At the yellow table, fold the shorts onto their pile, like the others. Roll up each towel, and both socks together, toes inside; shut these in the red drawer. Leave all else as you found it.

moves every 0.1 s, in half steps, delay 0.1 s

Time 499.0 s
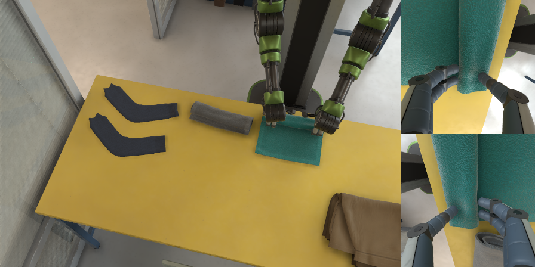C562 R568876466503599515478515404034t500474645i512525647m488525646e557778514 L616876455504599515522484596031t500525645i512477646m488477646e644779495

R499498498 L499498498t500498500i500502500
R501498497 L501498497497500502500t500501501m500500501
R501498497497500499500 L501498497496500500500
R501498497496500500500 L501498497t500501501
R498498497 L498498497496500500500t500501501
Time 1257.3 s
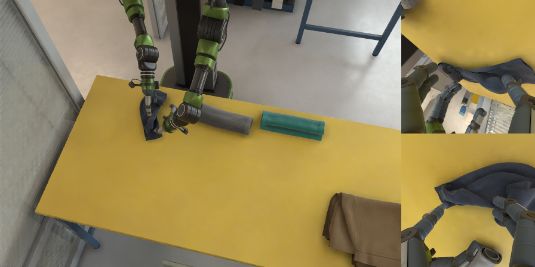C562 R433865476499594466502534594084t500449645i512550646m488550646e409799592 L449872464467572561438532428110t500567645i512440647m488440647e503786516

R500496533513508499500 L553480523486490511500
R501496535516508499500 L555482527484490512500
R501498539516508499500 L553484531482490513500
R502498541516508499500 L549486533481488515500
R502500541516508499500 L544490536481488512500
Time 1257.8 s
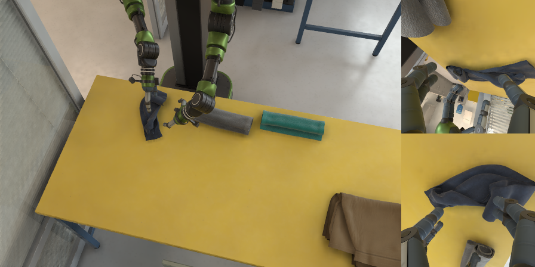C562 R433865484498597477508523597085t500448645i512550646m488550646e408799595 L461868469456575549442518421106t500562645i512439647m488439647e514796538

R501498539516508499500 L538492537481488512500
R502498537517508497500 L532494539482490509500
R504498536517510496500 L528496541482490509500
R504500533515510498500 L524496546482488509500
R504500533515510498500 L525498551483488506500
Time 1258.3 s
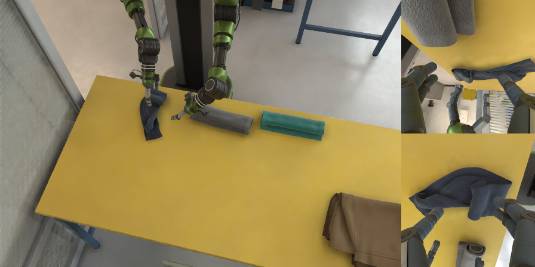C562 R433865491499599487513513598085t500448645i512550646m488550646e408799596 L467866476448577536447504415106t500562645i512439647m488439647e517799553

R503500531515510498500 L523498554483486506500
R503500531515512498500 L522498553483486506500
R503500524511510498500 L516498547484488505500
R503500519509508499500 L511498536488492503500
L507498522492496503500
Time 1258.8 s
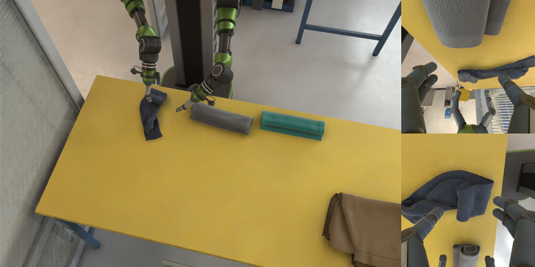C562 R434865498500600498521502598085t500448645i512550646m488550646e408799596 L472866486441578520456490411106t500562645i512439647m488439647e520798574

hold
hold
L499500503
L499500503
hold
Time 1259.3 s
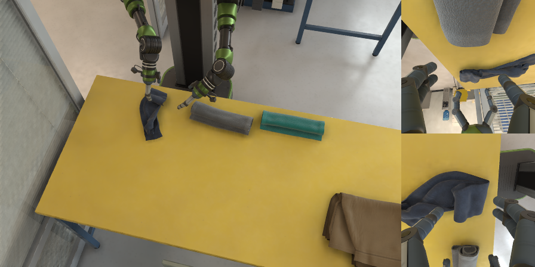C562 R434865499500600500523500597085t500448645i512550646m488550646e408799596 L472866488440578517457487411106t500562645i512439647m488439647e520798576

hold
R501502497502502499500t500505500i500495500m500495500
R503506493503504498500t500513500i500487500m500487500
R503510486503508498500t500513500
R504512483505510497500t500512500i500488500m500488500
R503516482506510498500t500512500i500488500m500488500
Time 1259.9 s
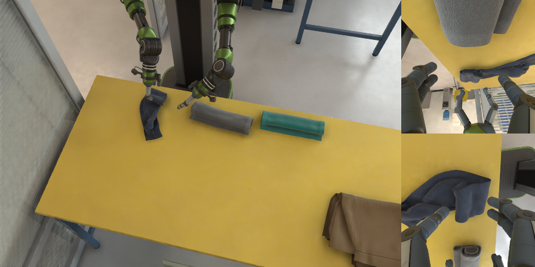C562 R434866497501600502525498597062t500460645i512539646m488539646e408799594 L472866488440578517457487411106t500562645i512439647m488439647e520798576

R504516483506510498500t500503500i500498500m500498500
R501518487506510498500t500502500i500498500m500498500
R501518490503510498500t500501500i500499500m500499500
R500520493503510498500t500505500i500495500m500495500
R501520494503508498500t500501500i500499500m500499500
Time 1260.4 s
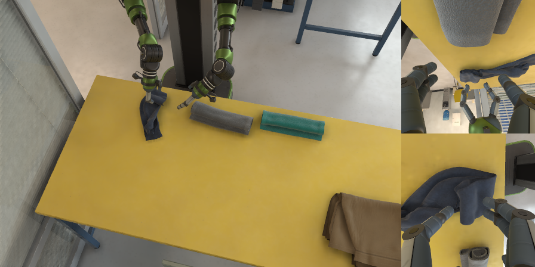C562 R435870494502600506533494594047t500468645i512532646m488532646e411799587 L472866488440578517457487411106t500562645i512439647m488439647e520798576

R501520497502508499500t500504500i500497500m500497500
R500522500502506499500t500501500
R500524500502506499500t500503500
R500522500502506499500t500500501i500499500m500500501
R500520500t500500501i500499500m500499500
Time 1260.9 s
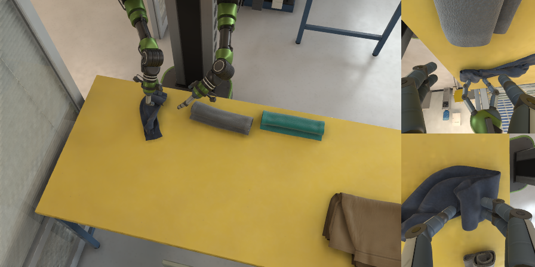C562 R435875493504600508538491592041t500471646i512529647m488529647e412799585 L472866488440578517457487411106t500562645i512439647m488439647e520798576

R501516502500504500500t500499500
hold
R501504502
hold
hold
R500500504t500504500i500496500m500496500
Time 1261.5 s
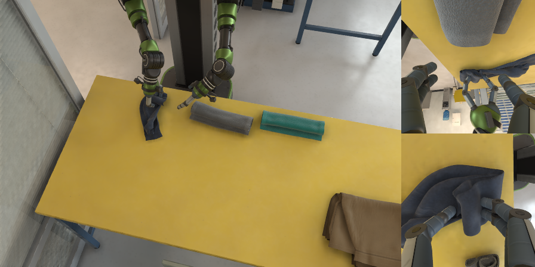C562 R435877493504600508539491592041t500470646i512529647m488529647e412799584 L472866488440578517457487411106t500562645i512439647m488439647e520798576

R502500506t500505500i500495500m500495500
R503500508498500501500t500505500i500495500m500495500
R503500508t500505500i500495500m500495500
R503498508t500505500i500495500m500495500
R503498508498500501500t500505500i500495500m500495500
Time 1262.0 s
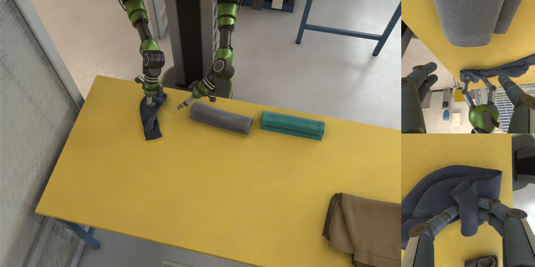C562 R436878494503600507539492592029t500476646i512523646m488523647e412799585 L472866488440578517457487411106t500562645i512439647m488439647e520798576

R503498508t500505500i500495500m500495500
R504500510498500501500t500505500i500495500m500495500
R504500510t500505500i500495500m500495500
R504500510498500501500t500505500i500495500m500495500
R503500508t500505500i500495500m500495500
